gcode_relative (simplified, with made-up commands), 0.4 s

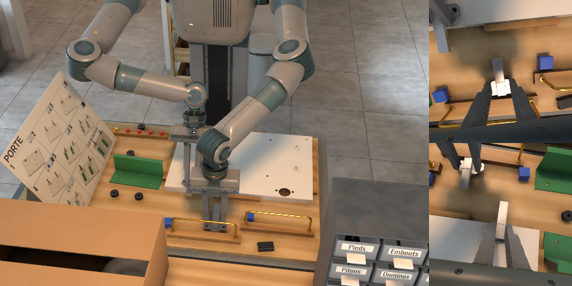R 637 13 854, 46 0 -89, 0 -100 -1, 17. L 770 103 852, -1 0 -100, -5 100 0, 35. Base. Camera 1726 241 1935, -76 -11 -65, -14 99 -1

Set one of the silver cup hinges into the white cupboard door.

T1 G91 G1 X0.0 Y0.0 Z0.0 A0.0 B0.0 C0.0 S0.0
T2 G91 G1 X-0.3 Y0.4 Z-1.4
